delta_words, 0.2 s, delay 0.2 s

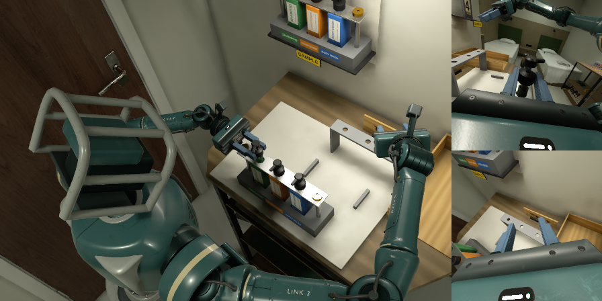R 224 914 665, 4 57 82, 100 0 -5, 48. L -118 996 709, 72 0 -69, -69 0 -72, 31. Base. Camera 1203, -16 80 58, 98 20 0

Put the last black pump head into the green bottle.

R right 0 L right 1 down 11 tipaway 0 close 10 B500500500
